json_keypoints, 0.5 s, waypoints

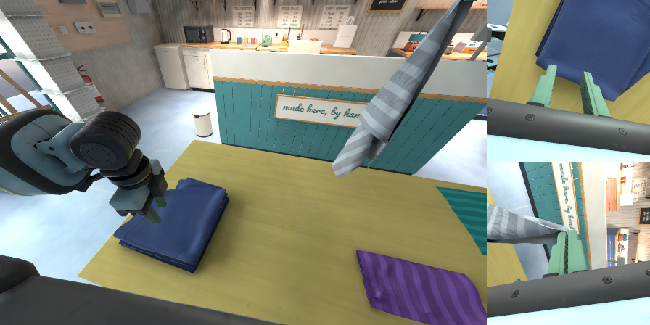R 610 -313 1395, 87 0 -50, 50 0 87, 2. L 349 249 1011, 0 0 -100, 98 17 0, 34. Base. Head 8 43. Camera 171 10 1367, 72 11 -68, 15 -99 0
{"right": {"points": [506.3, -313.7, 1455.3, 604.7, -313.2, 1385.7, 615.6, -313.1, 1404.6]}, "left": {"points": [348.6, 248.3, 1131.4, 375.0, 253.2, 1011.4, 322.2, 243.9, 1011.4]}, "base": [0.0, 0.0, 0.000], "head": [0.148, 0.749]}

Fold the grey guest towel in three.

{"right": {"points": [506.9, -311.2, 1455.5, 605.7, -310.9, 1386.7, 615.7, -310.8, 1404.0]}, "left": {"points": [348.7, 250.0, 1131.0, 375.3, 254.7, 1011.0, 322.4, 245.4, 1010.9]}, "base": [-16.7, -35.0, -0.115], "head": [0.149, 0.749]}
